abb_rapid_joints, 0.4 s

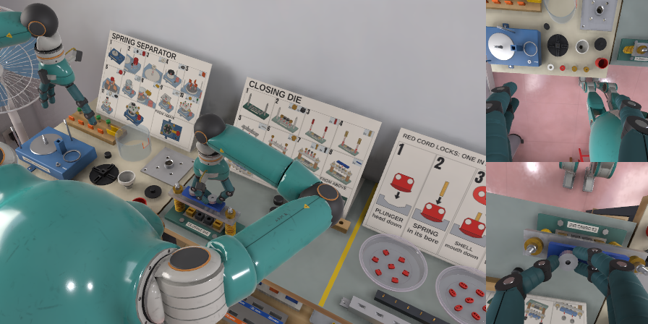R joints 81 39 -61 111 -98 99 163, 385 -48 935, 0 -1 -100, -23 97 -1, 16, tips 0 -18 145, 12 16 146, -12 16 146. L joints 96 101 -56 126 -61 101 -38, 309 321 1128, 0 0 -100, 0 -100 0, 126, tips 0 75 145, 12 -74 147, -12 -74 147. Torso joints 475. Base. Camera -233 -458 1794, 63 33 -70, 49 -87 3
T_ROB_R: MoveAbsJ [81.2,39.0,-61.3,111.4,-98.2,99.3,163.0], vmax, fine, tool0;
T_ROB_R: g_MoveTo 16.4;
T_ROB_R: Set_thumb [0.0,-17.7,144.8];
T_ROB_R: Set_index [11.5,15.6,146.3];
T_ROB_R: Set_middle [-11.5,15.9,145.9];
T_ROB_L: MoveAbsJ [95.6,101.4,-56.1,126.3,-60.5,100.5,-37.8], vmax, fine, tool0;
T_ROB_L: g_MoveTo 126.1;
T_ROB_L: Set_thumb [0.0,75.1,145.4];
T_ROB_L: Set_index [11.5,-74.0,146.6];
T_ROB_L: Set_middle [-11.5,-74.0,146.6];
Set_torso [475.5];
Set_base [0.0,0.0,0.0];

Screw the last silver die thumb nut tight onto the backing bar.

T_ROB_R: MoveAbsJ [81.7,39.1,-61.5,111.4,-97.7,99.1,154.4], vmax, fine, tool0;
T_ROB_R: g_MoveTo 25.9;
T_ROB_R: Set_thumb [0.0,-22.4,145.0];
T_ROB_R: Set_index [11.5,21.0,146.5];
T_ROB_R: Set_middle [-11.5,21.3,146.1];
Set_base [-0.1,-0.2,0.0];
